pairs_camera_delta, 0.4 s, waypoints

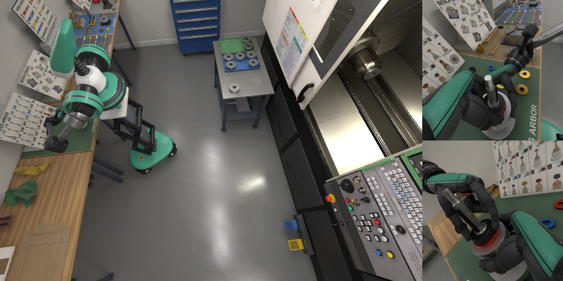R -1167 -170 1529, 42 91 -3, -90 41 -18, 68, tips 15 7 124, 20 90 125, 4 91 126, -13 91 122, -28 89 109. L -1170 -196 1488, 37 6 93, 71 62 -32, 27, tips 15 -18 125, 14 -76 125, 7 -45 63, -10 -43 56, -22 -42 51. Base. Camera 1361, -2 -43 -90

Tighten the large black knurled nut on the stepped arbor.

R: position x=+0 y=-1 z=-1 rotation rx=+0.1 ry=+0.4 rz=-0.6 grip=-15 thumb thumb_x=+6 thumb_y=+24 thumb_z=-3 index index_x=-1 index_y=-13 index_z=+0 middle middle_x=+0 middle_y=-6 middle_z=-1 ring ring_x=+0 ring_y=-5 ring_z=+0 little little_x=+0 little_y=+0 little_z=+0 | L: position x=+3 y=-2 z=+1 rotation rx=+0.5 ry=+8.7 rz=+16.9 grip=-16 thumb thumb_x=+0 thumb_y=-24 thumb_z=-6 index index_x=+4 index_y=+26 index_z=-6 middle middle_x=+0 middle_y=+0 middle_z=+0 ring ring_x=+0 ring_y=+0 ring_z=+0 little little_x=+0 little_y=+0 little_z=+0
